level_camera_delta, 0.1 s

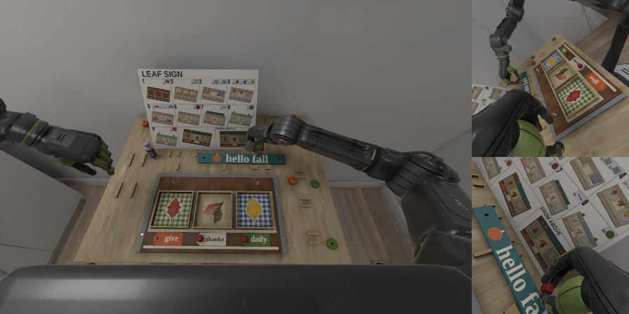R 72 540 402, 0 100 1, -47 0 88, 12, tips 14 33 124, 24 59 125, 6 60 126, -10 43 56, -22 42 50. L -353 409 229, 0 100 0, -100 0 1, 18, tips 15 -23 124, 15 -70 125, 6 -43 74, -10 -40 66, -21 -39 60. Base. Head 0 56. Camera 1406, 0 83 56, 100 0 0

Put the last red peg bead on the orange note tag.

R469500470499482501488t502510497i499494498m500496498r500500500l501499501 L500500500500500500499t500500500i500501500m500500499r500500499l500500499 E501500
